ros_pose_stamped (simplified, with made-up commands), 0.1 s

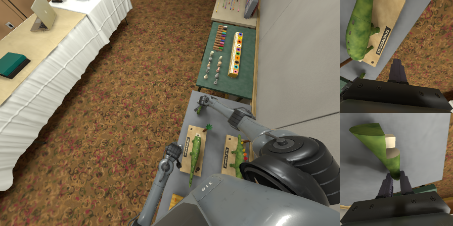R 423 -555 12, 13 -37 -92, 94 34 -1, 22. L 230 -101 173, 6 -18 -98, 50 86 -13, 0. Base. Camera 206 -31 996, 30 -20 -93, -56 -83 0
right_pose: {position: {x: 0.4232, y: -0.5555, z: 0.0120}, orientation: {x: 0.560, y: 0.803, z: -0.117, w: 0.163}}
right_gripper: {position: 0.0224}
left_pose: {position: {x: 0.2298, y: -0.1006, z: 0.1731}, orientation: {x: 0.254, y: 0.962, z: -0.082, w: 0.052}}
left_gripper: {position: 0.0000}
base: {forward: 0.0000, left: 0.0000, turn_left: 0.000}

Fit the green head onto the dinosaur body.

right_pose: {position: {x: 0.4279, y: -0.5469, z: 0.0361}, orientation: {x: 0.567, y: 0.801, z: -0.105, w: 0.162}}
right_gripper: {position: 0.0000}
left_pose: {position: {x: 0.2297, y: -0.1007, z: 0.1731}, orientation: {x: 0.254, y: 0.962, z: -0.082, w: 0.052}}
